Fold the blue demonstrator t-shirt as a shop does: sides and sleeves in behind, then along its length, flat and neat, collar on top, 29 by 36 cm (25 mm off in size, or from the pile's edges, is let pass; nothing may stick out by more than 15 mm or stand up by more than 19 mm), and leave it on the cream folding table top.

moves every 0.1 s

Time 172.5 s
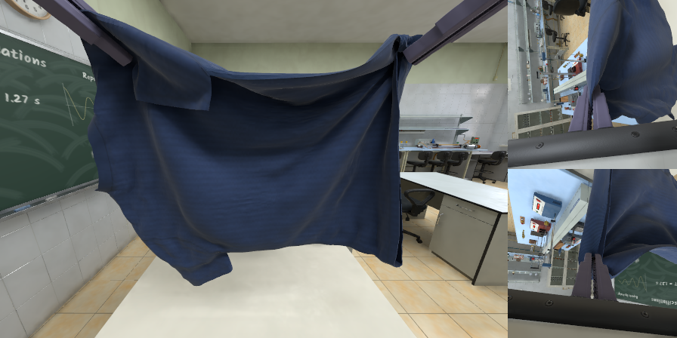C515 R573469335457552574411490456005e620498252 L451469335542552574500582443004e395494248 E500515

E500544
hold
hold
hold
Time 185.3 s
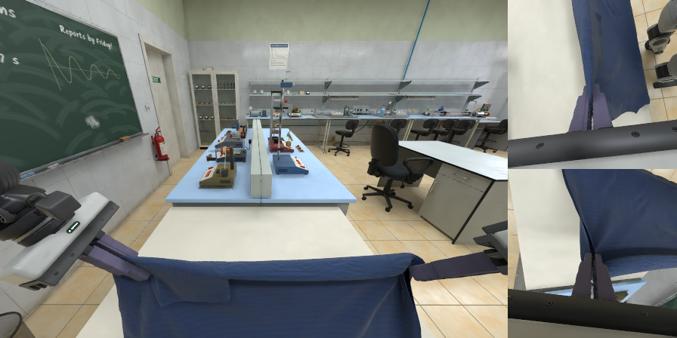C524 R587583309461584539408465483005e644549218 L451583309542588521500523403004e371537242 E500524

R501517525501502498500 L500517525504500501500e503497510
R500515525502502498500 L500515525505500501500
R500514525503501498500 L499514524505499500500
R500514525503501498500 L499514525505499500500
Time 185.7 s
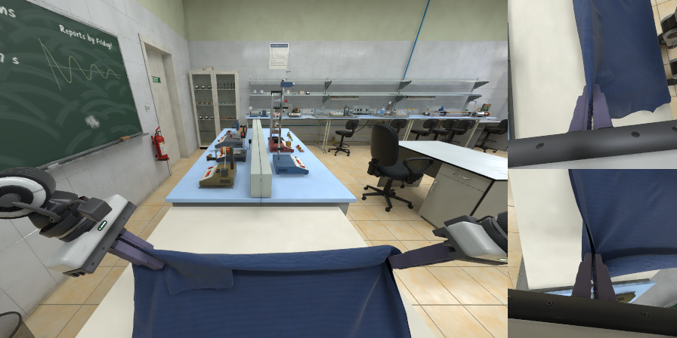C524 R587590320464584541407468484005e644544226 L451590320542587526500529404004e372536247 E500524

R501514525503502498500 L500514525505500500500
R501514525503502498500 L500514525505500501500
R500514525503502498500 L500514525505500501500
R500513525503502498500 L500514525505499500500
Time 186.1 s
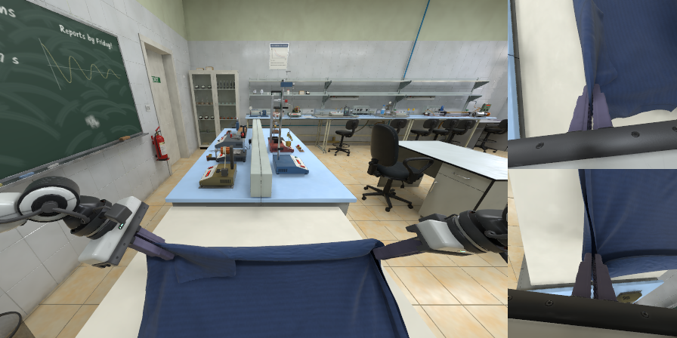C524 R587596332467583545405471484005e643540234 L451596331541586532500535406004e375537253 E500524

R501513525503501498500 L500513525505499500500
R501513524504501498500e496492517 L499513525505500500500
R500513525 L500513525505500500500
R500512525503502499500 L500513525505499501500
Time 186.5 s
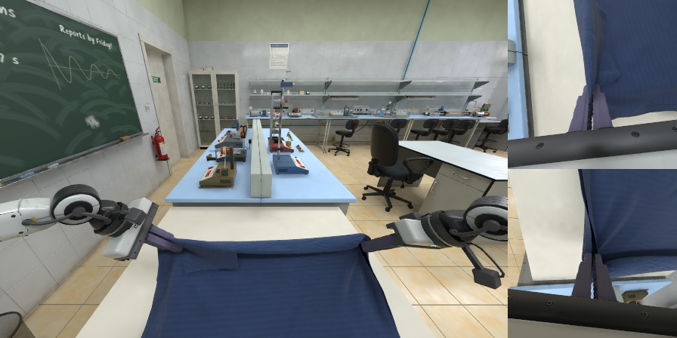C524 R587602343470582549405474484005e641537243 L451603342541583538500541409004e377538259 E500524

R500514525503502498500 L499513525505499501500
R501513525503502498500 L500513525505500500500e507501512
R501513525503501498500 L500512525505500500500
R501513525503501498500 L500511526505499501500
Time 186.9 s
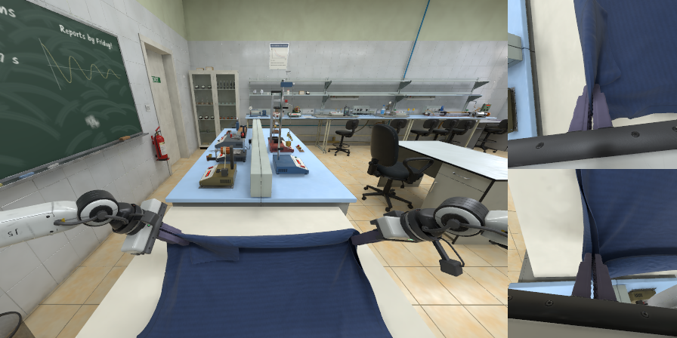C524 R587608354473581552404477485005e638536253 L451608353540581544500548412004e381539265 E500524

R501512525503502498500 L500512525505499501500
R500512525503502498500e489498522 L500512525506500500500
R500512525503502498500e488498522 L499512525506500500500
R501511525503501498500e488501521 L499511526505499500500
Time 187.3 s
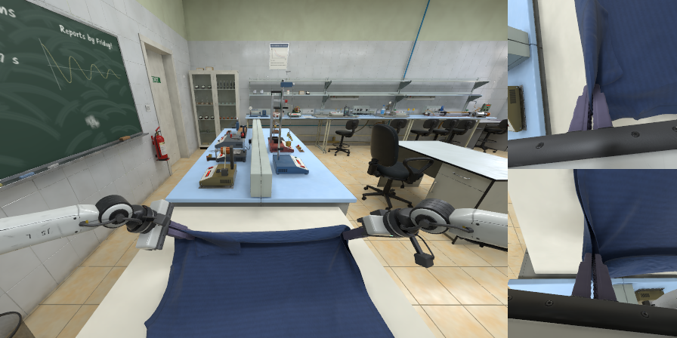C524 R587614365476579556403480486005e633536263 L451614364539578550500554416004e385543270 E500524

R501511525503501498500 L500511526505499501500
R501512525503502498500 L500511525505499501500
R500511526503502498500 L499511525505500500500
R500510526503501498500 L499511525505500500500
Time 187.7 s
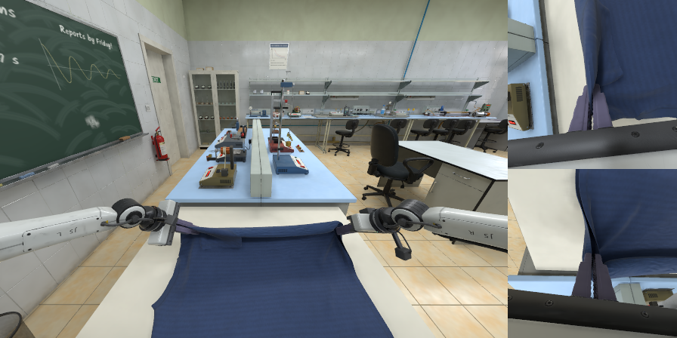C524 R587619376479578560402484487005e627538272 L451619376538574555500559420004e390547276 E500524

R501510525503501498500 L500511526505499501500
R501510524503502498500 L501509524505499501500
R501506515 L500505515
hold
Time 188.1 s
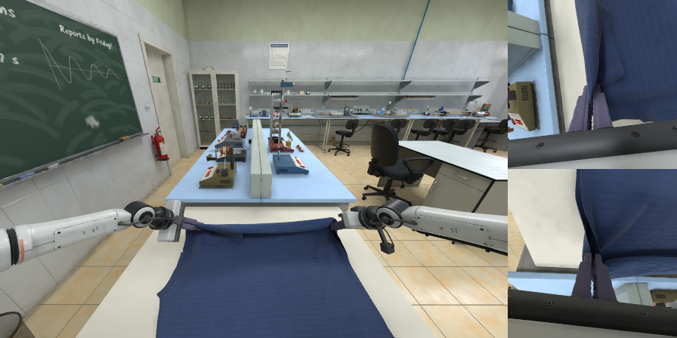C524 R587623385482576562402486489005e621541278 L451623385537571559500564423004e395551281 E500524

hold
R500499499501500500500
R500500500
hold
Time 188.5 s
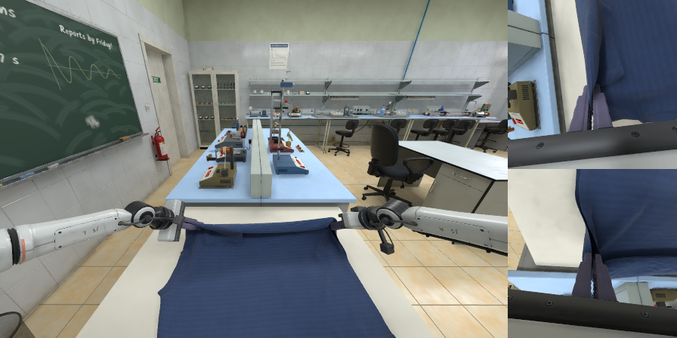C524 R587623385482575563402486488005e622541278 L451623385537571560500564423004e395551281 E500524

E500502
E500519
E500548
E500581
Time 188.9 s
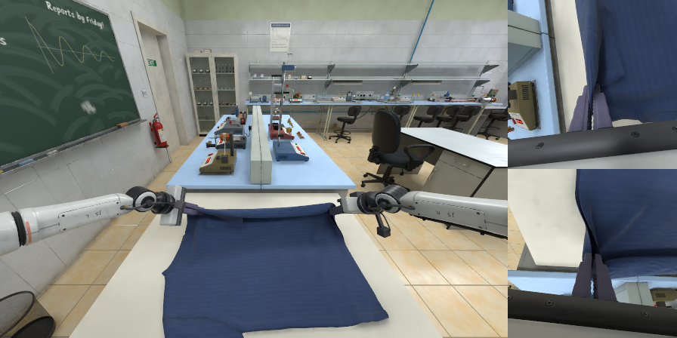C531 R587620386482575563402486488005e622539279 L451620386537571560500564423004e395548282 E500531

E500601
E500603
E500583
hold
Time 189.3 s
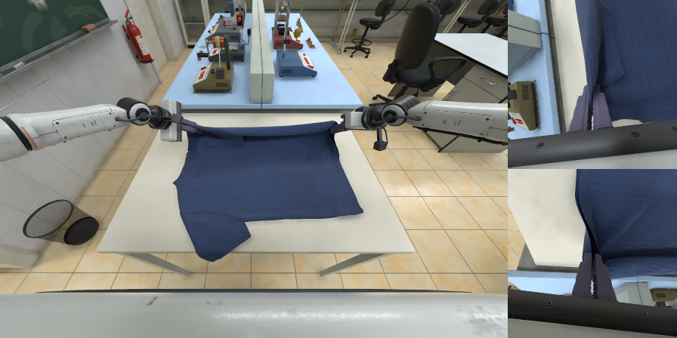C554 R587613391482575563402486488005e622531283 L451613390537571560500564423004e395540286 E500554

hold
hold
hold
hold
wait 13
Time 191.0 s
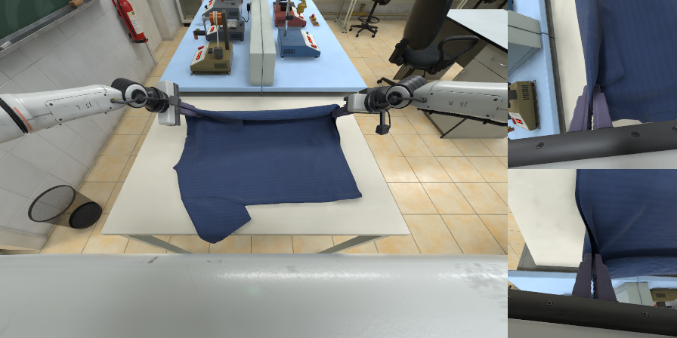C557 R587612392482575563402486488005e622530284 L451612391537571560500564423004e395540287 E500557

Re500500500 L500499500e499501500
R501499500e500503499 Le498504498
Re502506498 Le497506498
Re502507497 Le498508499
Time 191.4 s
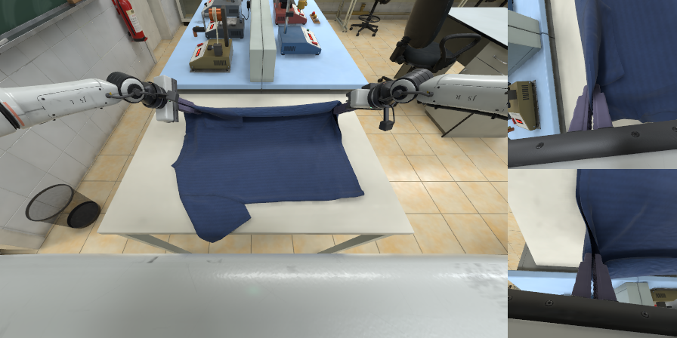C557 R587607392482575563402486488005e622527284 L451607391537571560500564423004e394537287 E500557

Re502509497 Le498508498
Re502511497 Le497510498
R500499501e502512497 Le497511498
Re502513497 Le497512498
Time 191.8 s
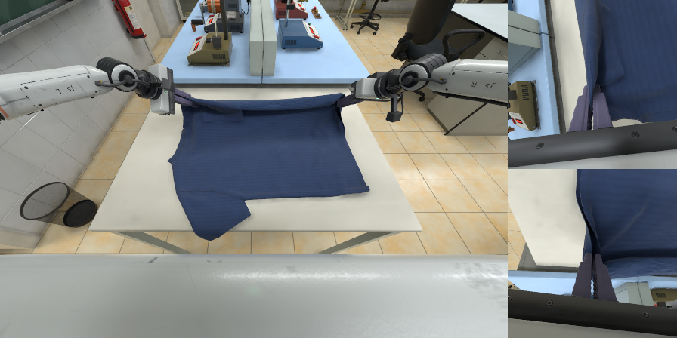C557 R587599392482575563402486488005e623524282 L451599391537571560500564423004e393533286 E500557

Re502512497 Le497511498
Re501511497 Le498510498
Re501512497 Le498511498
Re501514497 Le498513498
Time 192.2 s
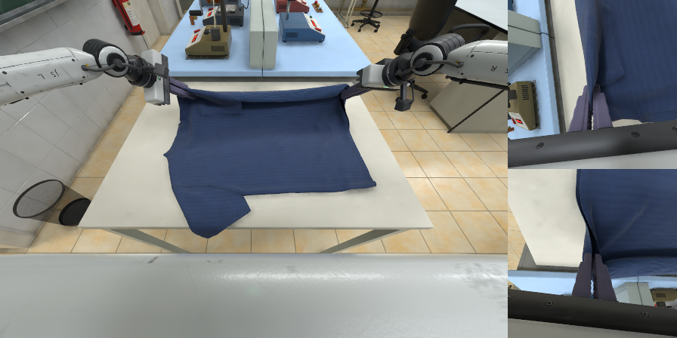C557 R587590392482575563402486488005e624520281 L451590391537571560500564423004e392529285 E500557

Re501513497 Le498512498
R500500500e501511498 L500500500e499510499
Re500509499 Le499508499
Re500507499 Le499507499
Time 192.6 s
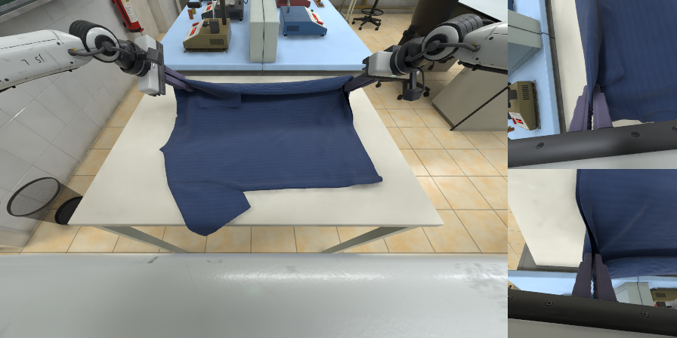C557 R587583392482575563402486488005e624518280 L451583391537571560500564423004e392527285 E500557

Re500505499 Le499506499
R500500500 L500500500
hold
hold
hold
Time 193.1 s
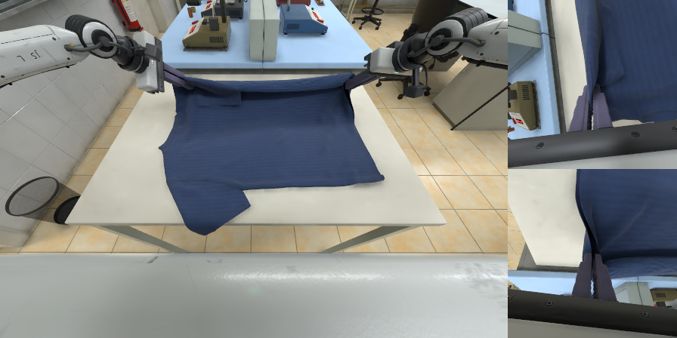C557 R587582392482575563402486488005e624518279 L451582391537571560500564423004e392527285 E500557

R500506508501501499500 L500506507501500500500
R500510516502501499500 L500510514502500500500
R500512519503501499500 L500513517503499501500
R501512517503501499500 L499512517503499501500
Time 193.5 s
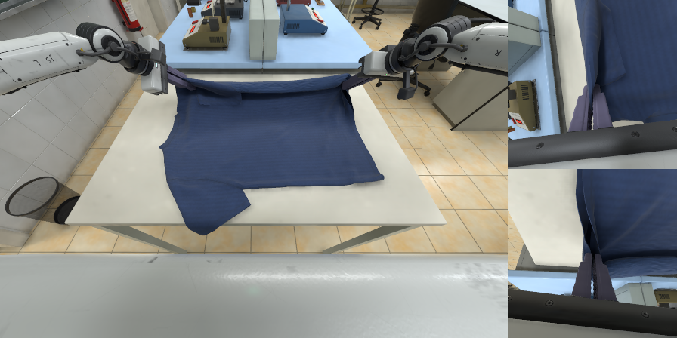C557 R586586397483574565401487489005e621521283 L451586396536570561500566425004e395529287 E500557

R501511517504501499500 L499511516503499501500
R500511517504501499500 L500511516503499501500
R501511517503501499500 L500511515503499501500
R501510516503501499500 L500510514503499501500
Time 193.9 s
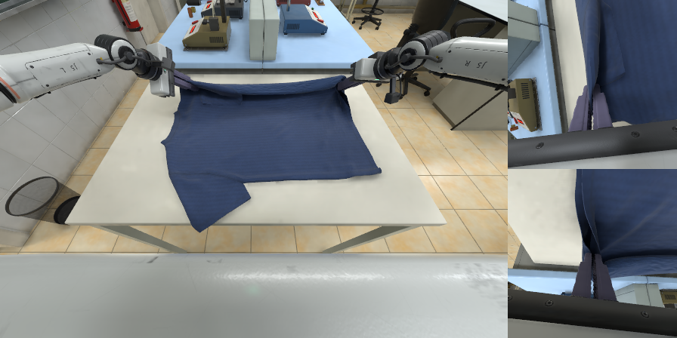C557 R587591404485571569401489489005e617524288 L451591403535568564500569427004e399533291 E500557

R500510514 L499510513
R501510513 L500510512
R501510512 L500510511
R500510512 L500510510
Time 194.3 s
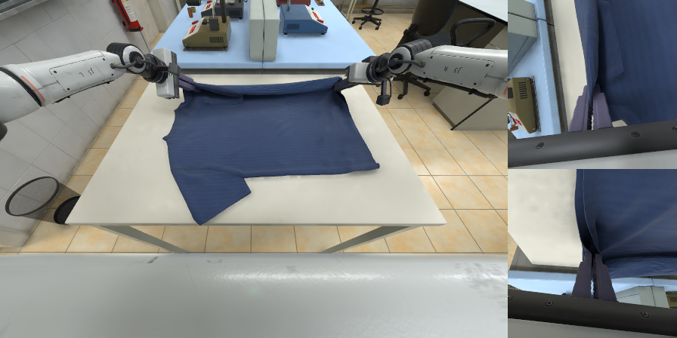C557 R587595410485570570401490489005e612529292 L451595408534568565500569428004e404537294 E500557

R500510512 L500509510
R500510511 L499510510
R500509510 L500509509
R500508510e490519505 L500508508
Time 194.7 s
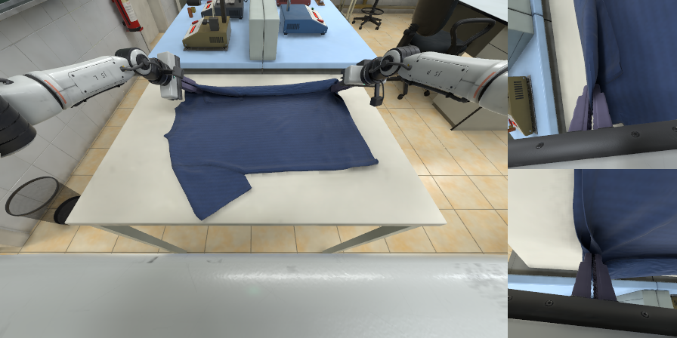C557 R586599415485570570401490489005e607534296 L451599412534568565500569428004e409541297 E500557

R501506507e494521502 L500506505
L500503502
hold
hold
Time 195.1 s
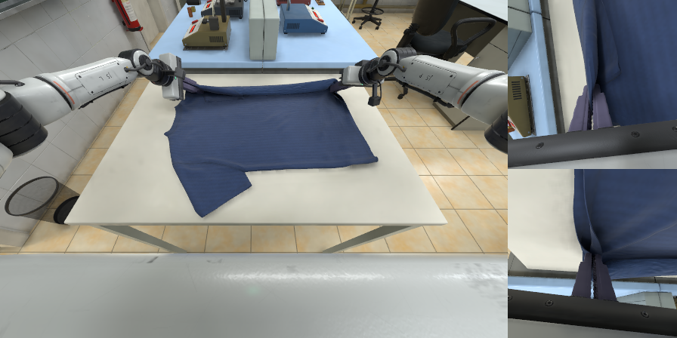C557 R587601417485570570401490489005e606539296 L451601414534568565500569428004e411542298 E500557

hold
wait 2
R500500500500501500510 L499500500500500500510
R500500500500501500508 L500500500500500500507
L500500500
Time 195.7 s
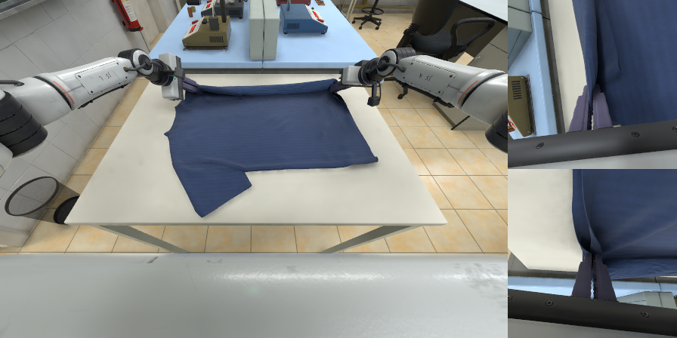C557 R587600417486570570401490490005e606539296 L451600414534568565500569428006e411542298 E500557

hold
hold
hold
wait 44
R500500500500500500513 L500499500500500500510
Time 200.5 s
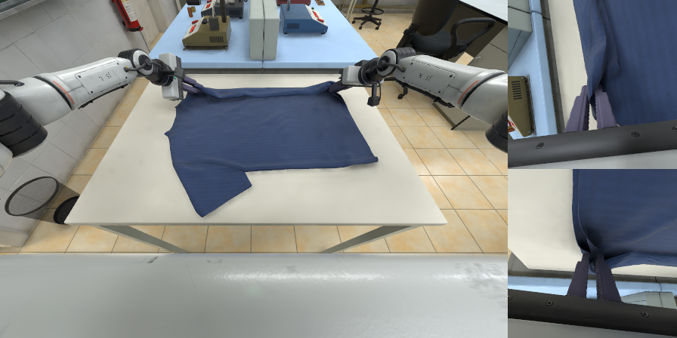C557 R587600417486570570401490490013e606539296 L451600414534568565500570428011e411542298 E500557

hold
hold
hold
hold
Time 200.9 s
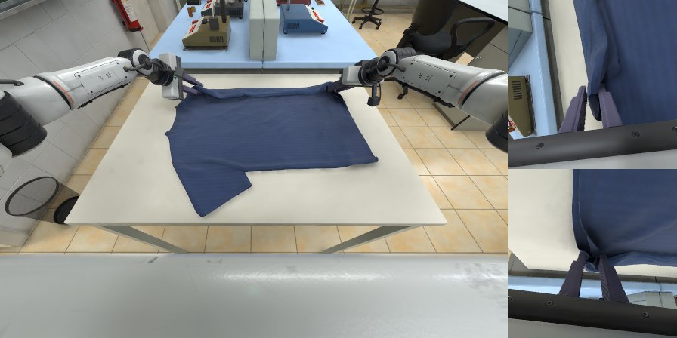C557 R587600417486570570401490490026e606539296 L451600414534568565500570428021e411541298 E500557

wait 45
R500500500500500500513 L500500500500500500511
L500499500
hold
hold
hold
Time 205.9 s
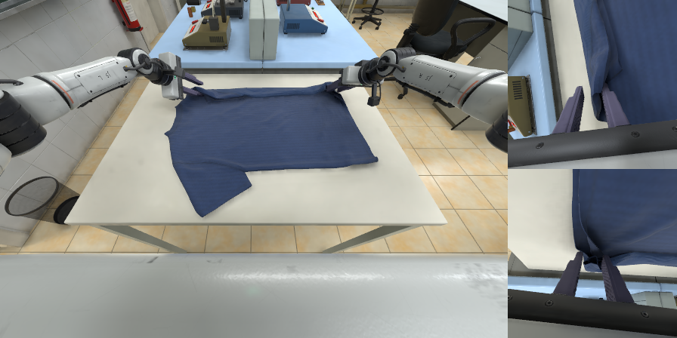C557 R587600417486570570401490490039e606539296 L451600414534568565500570428032e411541298 E500557

R500500500500500500497
R500500500500500500490
R500500500500500500490
R500500500500500500490
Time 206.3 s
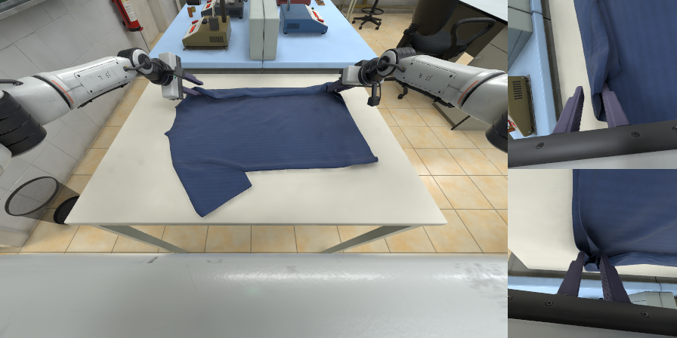C557 R587600417486570570401490490029e606539296 L451600414534568565500570428032e411541298 E500557

R500500500500500500510
hold
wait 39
R500499499 L499498499
R501496496 L497494495
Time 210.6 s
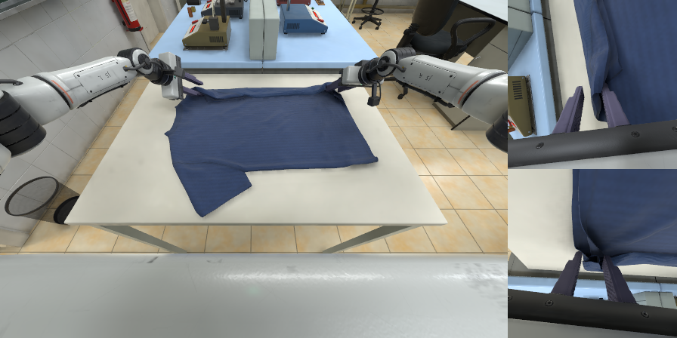C557 R587600416486570570401490490039e606538296 L451600413534568565500569428032e410541297 E500557

R502493492500499500503 L495491491500500500503
R502490490 L495489489
R502490489500500500500 L494487488500500500504
R502489488 L493487486
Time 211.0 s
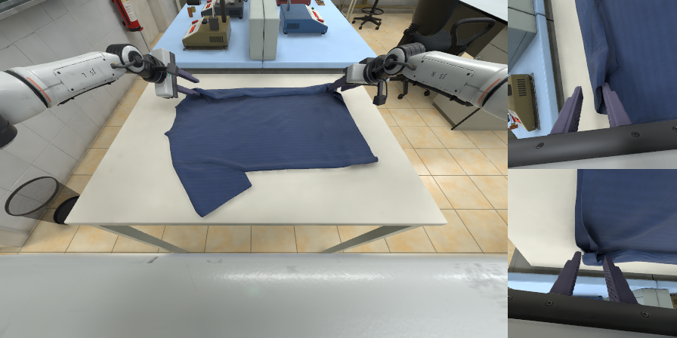C557 R587597413486570570401490490042e611535293 L449595409534568566500570428036e404537294 E500557

R502488488 L492485486
R503488487 L493485486
R503488487500500500503 L493485486e485487489
R502487488 L493485486
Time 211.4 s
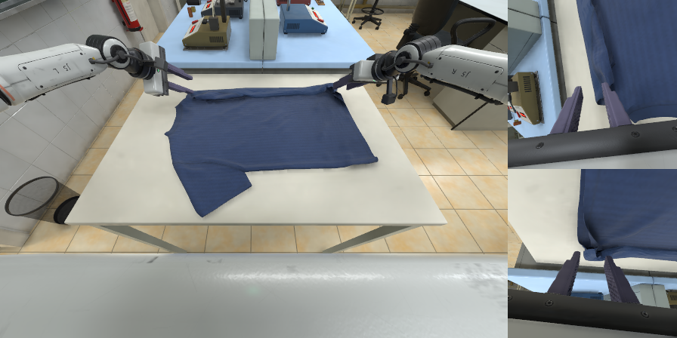C557 R589592407486570570401490490045e617531288 L445589403534568566500570428036e396533289 E500557

R502486488498501501500 L493483487498500500505
R503484487493504502500 L494484487495500500500
R503481488490506502504 L495481487494500500507
R502480488490507503500 L494480487493500500500
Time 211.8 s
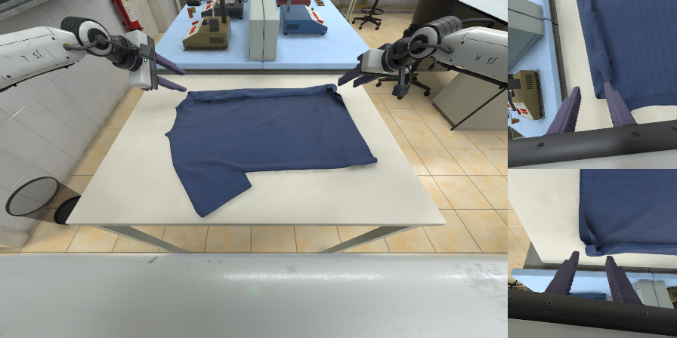C557 R590585402488575565401487496049e619527286 L443582397533571562500566425043e393528285 E500557

R502480488490508503500 L494480487493501500500
R503479488490508503500 L495479488493501500500
R501482490492506502500 L495483490494500500500
R501491494496503501500 L498492495
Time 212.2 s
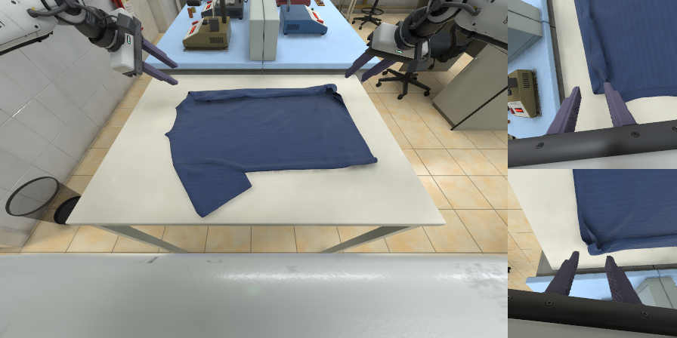C557 R591576397491583555402484509049e618521287 L440573392534577554500558418043e392524284 E500557

R500499499498500501503
hold
R500501500500500500500
L500500500
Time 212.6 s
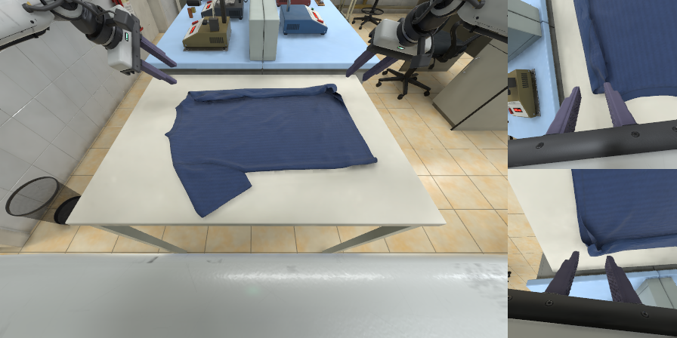C557 R591576396491584554402483510049e617521287 L440573391534577554500557418043e392524284 E500557

hold
hold
hold
hold
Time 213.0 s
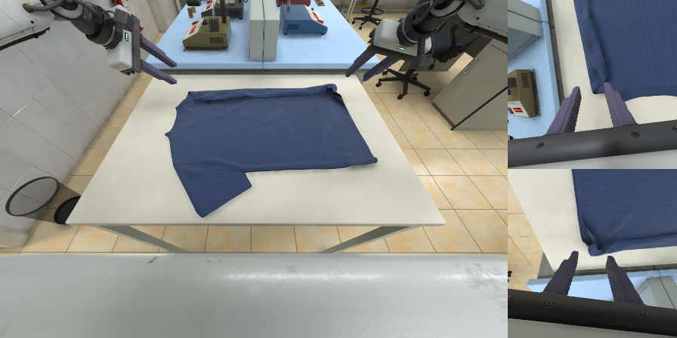C557 R591576396491584554402483510052e617521287 L440573391534577554500557418043e392524284 E500557

R499504503501499498500 L506505501500498502500
R497508506501499497500 L512511501501496504496
R497510507501498497500 L515513502501495504500
R498509507502498497500 L514513502501494504494
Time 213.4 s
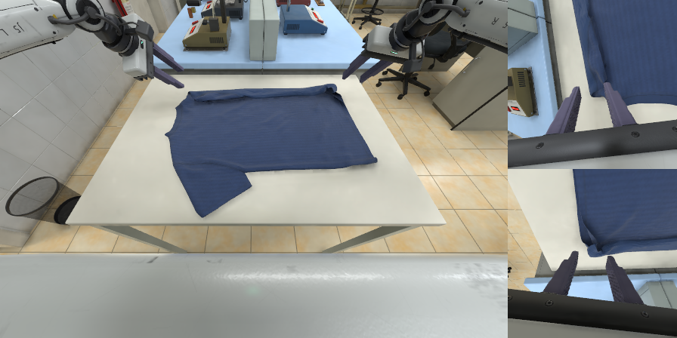C557 R590579398493583555401486508052e616522289 L444577392528578556502558419043e394523286 E500557

R498509507502499497500 L514512501501495505500
R497510506502499498500 L514512501500495505497e512492507
R497509506502498498500 L514512501500495505500
R498509506501498497500 L514512501501495505500
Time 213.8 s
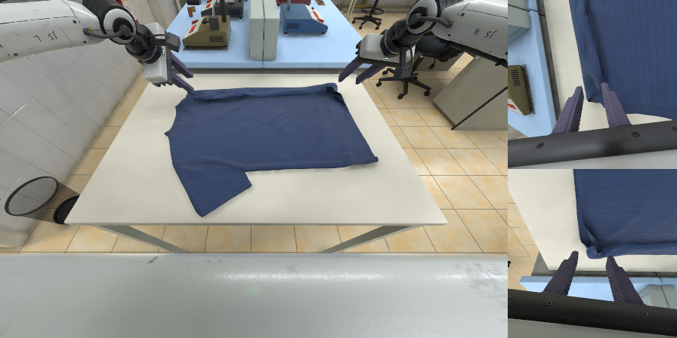C557 R589582401495582557401490504052e614523290 L451582393516579559504559419034e399519290 E500557

R497508507502499497500 L514512501501495504500
R496509507502499497500 L514513501500495504495
R497510507501499497500 L514513501500495505500
R498509507502498497500 L514513501501495505497
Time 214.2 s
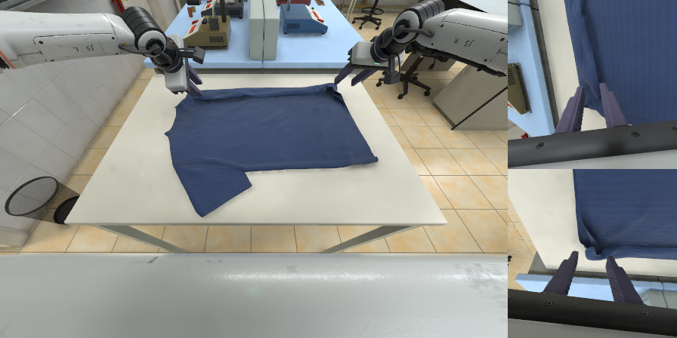C557 R587586404497581559400495502052e611525293 L458587393506580560506560420026e406519294 E500557

R497509506502498497500 L514513501501495505500
R498509506501499497500 L514513500501495505497
R498509507501499497500 L515512501501494504500
R497508506502498498500 L513511501500495504500
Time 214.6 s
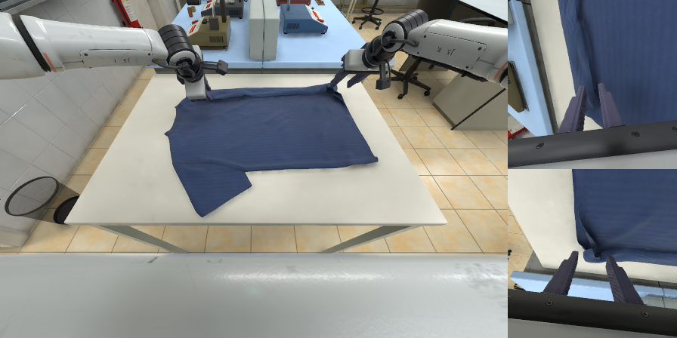C557 R587590407499580560400499500052e609527295 L463592394497579561508561421023e415520299 E500557

R498505504 L508506500500497503500
R500502501 L503502500
L500500500
hold
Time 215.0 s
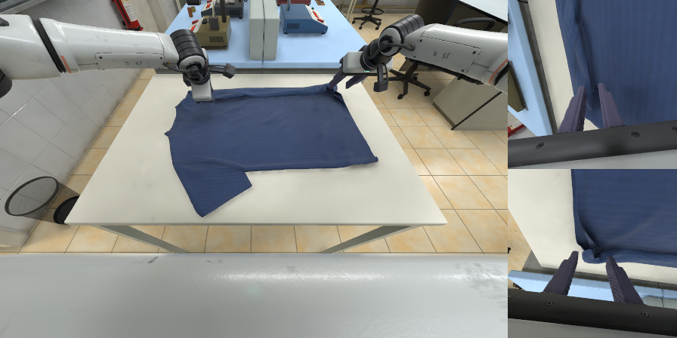C557 R586591408499579562400500499052e608528295 L465594394493579561509562422023e419520301 E500557

R500500500500500500497 L501500500
R500502502 L504502504496500499500
R501505504500500499496 L507504507492500499497
R501507505 L508506508491500500500
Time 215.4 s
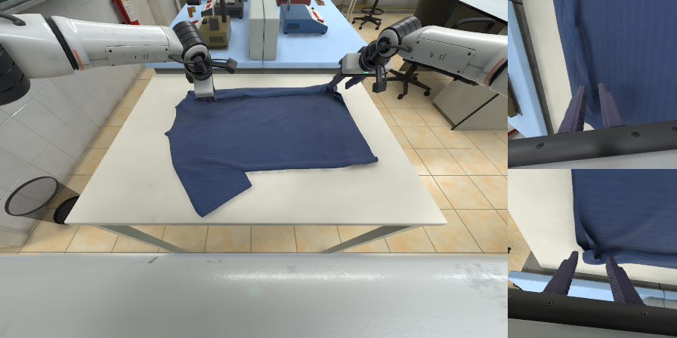C557 R586593409500579561400500499048e607528295 L467595396494583555509555417023e423522302 E500557

R501506505 L509506508491500499500
R500505504 L508505507491500499497
R500506504500501501496 L508505507492500499497
R500506504 L507505506492500499500
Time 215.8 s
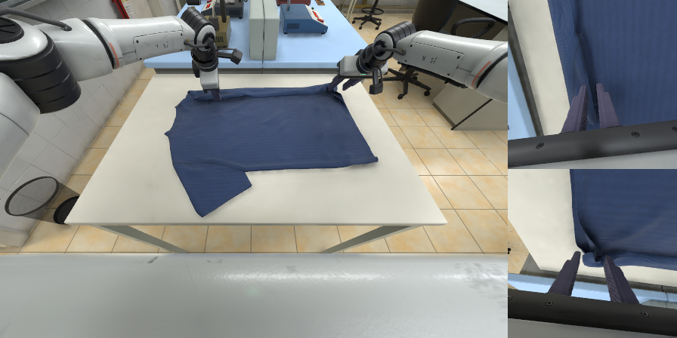C557 R586595411500579561400500500044e605530297 L471598399495590543510543410017e434526305 E500557

R501505505500500500500 L505506505492500499500
R501506505 L503506503495500500500
R500506504 L501507503
R499506504 L499507504
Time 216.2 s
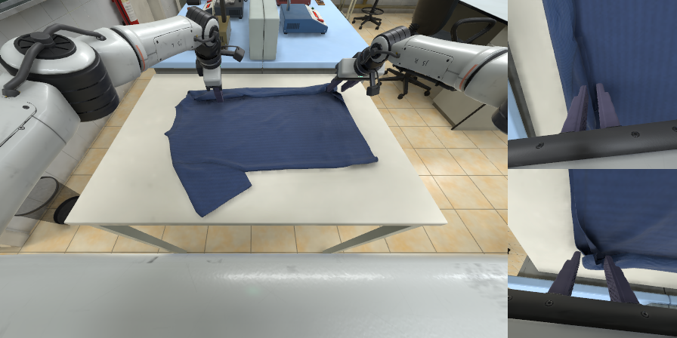C557 R586598413500579561400500500044e602532298 L472600400496593537510537408017e445530307 E500557

R500505505 L499508503
R500506505 L500508502
R500506504 L500507502
hold
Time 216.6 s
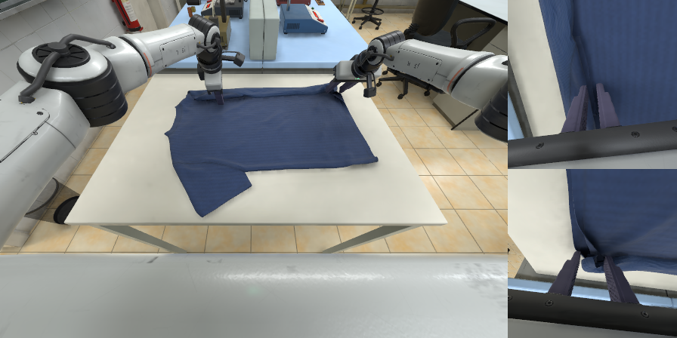C557 R587600414500579561400500500044e599535300 L472604401495593537510537408017e447533307 E500557

R500501501
hold
hold
R500500500500500500491 L500501501500500500496
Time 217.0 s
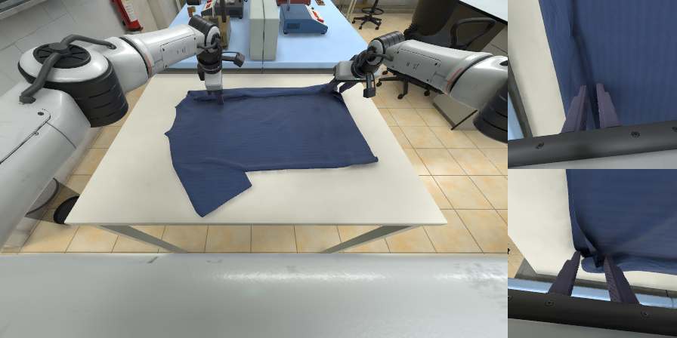C557 R587600415500579561400500500044e599535300 L472604401495593537510538408017e447533307 E500557

R500500500500500500482 L500501501500500500492
L501502501
R500500500500500500474 L500501501500500500495
L500501501
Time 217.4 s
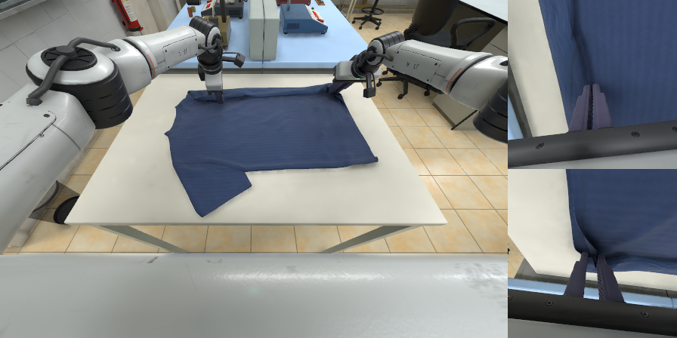C557 R587600415500579561400500500018e599535300 L472604402495593537510537408005e448534307 E500557

hold
L500501501
hold
R500500500500500500491 L500500500500500500495
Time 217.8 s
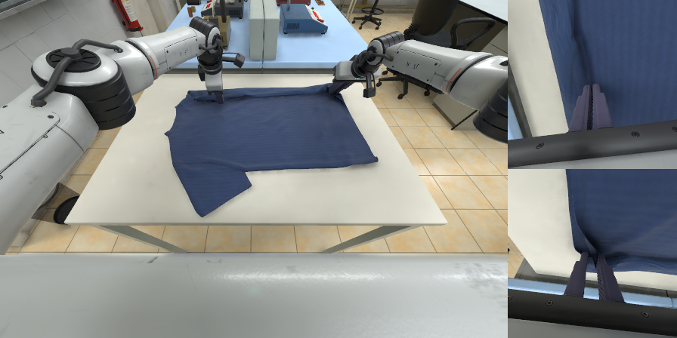C557 R587600415500579561400500500018e599535300 L472605402496593537510537408005e449534306 E500557

L500500500
hold
hold
R500500500500500500495
hold
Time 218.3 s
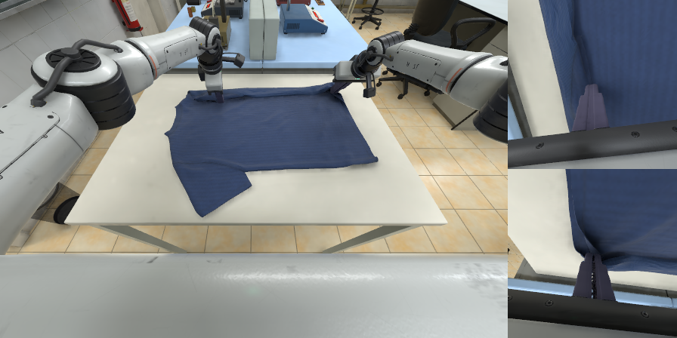C557 R586600415500579561400500500003e599535300 L472605402495593537510537408000e449534306 E500557

hold
hold
hold
hold
L500500500500500500510
L500500500500500500507
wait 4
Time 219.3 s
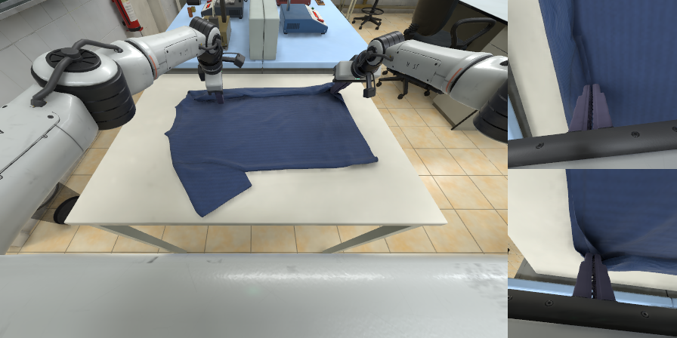C557 R587600415500579561400500500003e599535300 L472605402495593537510537408004e449534306 E500557

L500500499500500500505
hold
hold
hold
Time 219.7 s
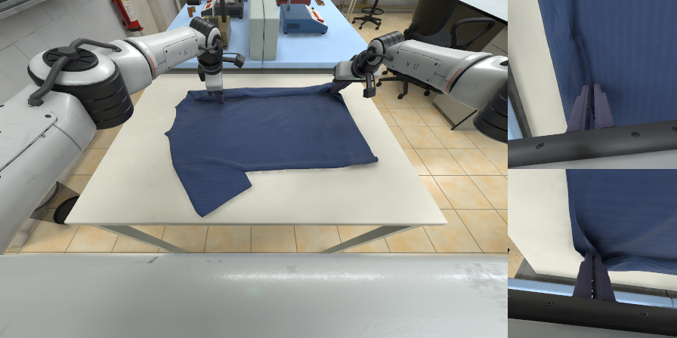C557 R587600415500579561400500500003e599535300 L472605402495593537510537408008e449534307 E500557

L500500500500500500506
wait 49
L500500500500500500504
hold
hold
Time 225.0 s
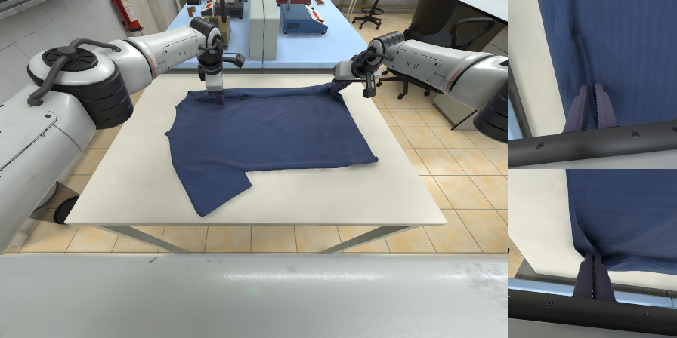C557 R586600415500579561400500500003e599535300 L472605402495593537510538408014e448534307 E500557

hold
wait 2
L500501501
L500501502
L500501502
